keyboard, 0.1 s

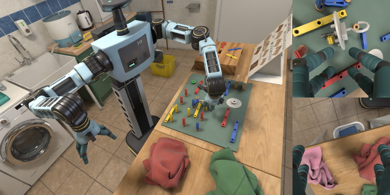R -292 518 322, 0 100 0, 73 0 69, 112, tips 19 -66 131, 19 66 131, -19 66 131, -19 -66 131. L 230 674 600, 12 92 38, 75 -33 57, 22, tips 19 19 131, 19 -19 131, -19 -19 131, -19 19 131. Base. Camera 776, -13 68 72, 98 19 0

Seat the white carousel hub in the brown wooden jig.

L> d1 x1
